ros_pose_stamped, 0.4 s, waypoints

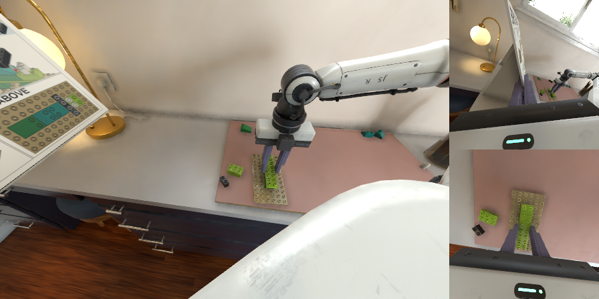R 322 -313 60, 0 0 -100, -58 -81 0, 31. L 317 329 385, 66 -72 -22, -56 -66 50, 3. Base. Camera 140 -41 440, 61 -36 -71, -50 -86 0
right_pose: {position: {x: 0.3221, y: -0.3125, z: 0.0598}, orientation: {x: -0.952, y: 0.307, z: -0.001, w: 0.001}}
right_gripper: {position: 0.0307}
left_pose: {position: {x: 0.3167, y: 0.3290, z: 0.3848}, orientation: {x: 0.774, y: -0.114, z: 0.482, w: 0.396}}
left_gripper: {position: 0.0027}
base: {forward: 0.0000, left: 0.0000, turn_left: 0.000}

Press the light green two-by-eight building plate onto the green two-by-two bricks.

right_pose: {position: {x: 0.3226, y: -0.3129, z: 0.0540}, orientation: {x: -0.952, y: 0.307, z: -0.001, w: 0.001}}
right_gripper: {position: 0.0000}
left_pose: {position: {x: 0.3167, y: 0.3290, z: 0.3861}, orientation: {x: 0.770, y: -0.113, z: 0.486, w: 0.398}}
left_gripper: {position: 0.0002}
